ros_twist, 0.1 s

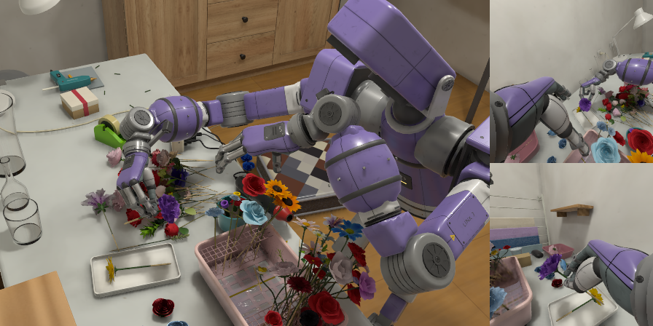R 541 -342 865, 4 67 -74, 90 30 32, 1, tips 15 37 124, 24 54 125, 6 53 126, -10 41 64. L 425 -161 1051, 0 -30 -95, -73 66 -20, 96, tips 15 12 123, 21 -106 124, 4 -106 125, -13 -107 122. Base. Camera 1058 392 1737, -58 -52 -63, -70 71 6

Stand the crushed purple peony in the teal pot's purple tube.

right_twist: {linear: {x: -0.044, y: 0.018, z: 0.085}, angular: {x: 0.55, y: 0.21, z: -0.43}}
right_gripper: {position: 0.000}
right_thumb: {thumb_x: 0.000, thumb_y: 0.000, thumb_z: 0.000}
right_index: {index_x: 0.000, index_y: 0.000, index_z: 0.000}
right_middle: {middle_x: 0.000, middle_y: 0.000, middle_z: 0.000}
right_ring: {ring_x: 0.000, ring_y: 0.000, ring_z: 0.000}
left_twist: {linear: {x: 0.000, y: 0.000, z: 0.000}, angular: {x: 0.00, y: 0.00, z: 0.00}}
left_gripper: {position: 0.096}
left_thumb: {thumb_x: 0.000, thumb_y: 0.000, thumb_z: 0.000}
left_index: {index_x: 0.000, index_y: 0.000, index_z: 0.000}
left_middle: {middle_x: 0.000, middle_y: 0.000, middle_z: 0.000}
left_ring: {ring_x: 0.000, ring_y: 0.000, ring_z: 0.000}
cmd_vel: {linear: {x: 0.000, y: 0.000}, angular: {z: 0.00}}
